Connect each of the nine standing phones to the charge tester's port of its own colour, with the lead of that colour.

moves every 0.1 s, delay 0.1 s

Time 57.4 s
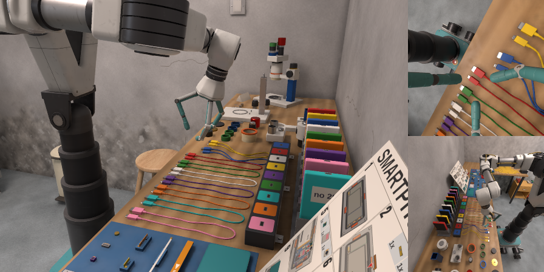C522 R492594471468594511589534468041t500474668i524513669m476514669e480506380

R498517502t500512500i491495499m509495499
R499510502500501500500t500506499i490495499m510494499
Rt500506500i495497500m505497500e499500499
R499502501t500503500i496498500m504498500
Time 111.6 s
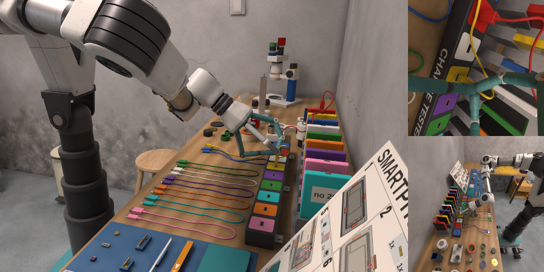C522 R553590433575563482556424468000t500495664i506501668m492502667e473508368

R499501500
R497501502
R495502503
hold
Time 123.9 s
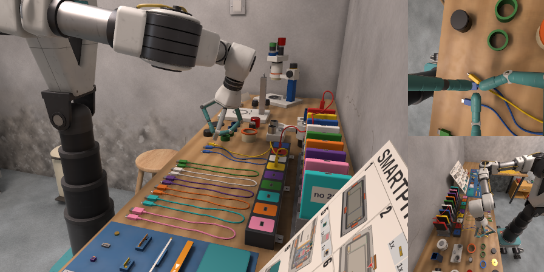C522 R508598489473594522573534441012t500487668i511506667m489506668e485511395

hold
hold
R501501498495500495500
R503503495491501490500
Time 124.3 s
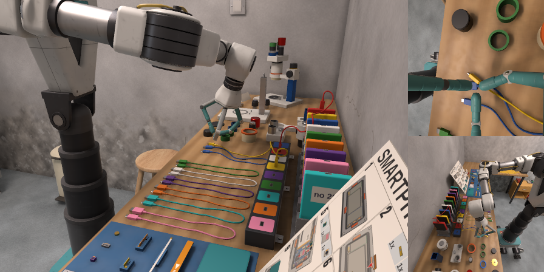C522 R508599489474594520574533441012t500487668i511506667m489506668e485511395

R504503493488501486500e505481507
R505504493487502485500
R505504492487502484500
R505505492487502484500
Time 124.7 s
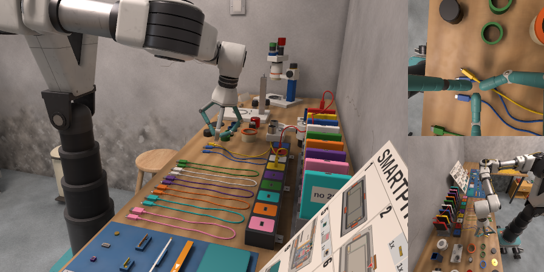C522 R511600486488599508577514437012t500487668i511506667m489506668e487505398

R505505493487501484500
R505506493487501484500
R505508493487501484500
R505510493488502485500
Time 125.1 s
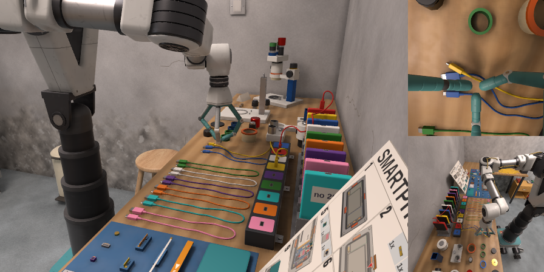C522 R515603481509599491576487436012t500487668i511506667m489507668e489502403

R504512495491501489500
R502514497494501493500
R500514499
R500512501e500505505
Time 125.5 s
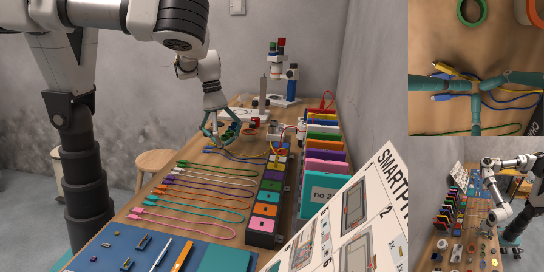C522 R516607479519597483573475437012t500487668i511506667m489506668e489504407

R501507504
R502503509
R502501512
R503501513
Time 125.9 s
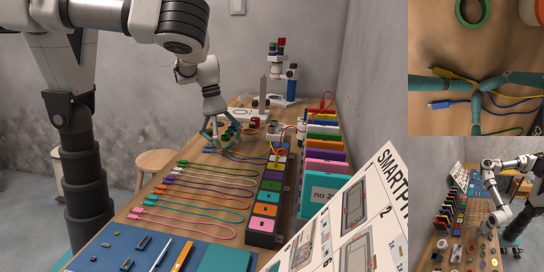C522 R517609481520596483573474437011t500488667i510507666m489506668e489504410

R503501513i502500502
R503500513
R503500514
R503500513
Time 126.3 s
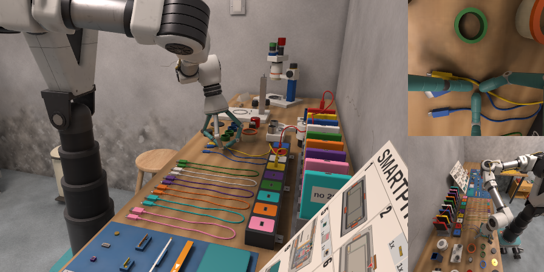C522 R518609484520596483573474437011t500488667i509507666m489506668e490505414

R502497509i503499503
R500493505
R499493502i503499502
Ri502500501
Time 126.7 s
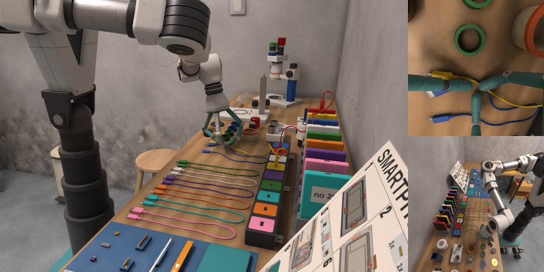C522 R519608487520596483573474437013t500487668i512506669m489506668e490505415

Ri500501499
Ri499501499
hold
Ri499500499
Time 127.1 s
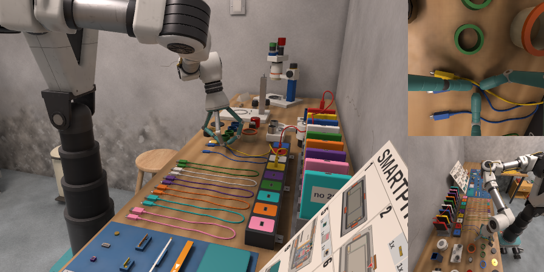C522 R519608487520597483573474437013t500487668i512506668m489506668e490505415

R499494501501500501500t500497500i502501499m497501500
R498485502503500503500e501490494
R497480503506500507500m498501500e500490486
R494482504510500512500e499495481
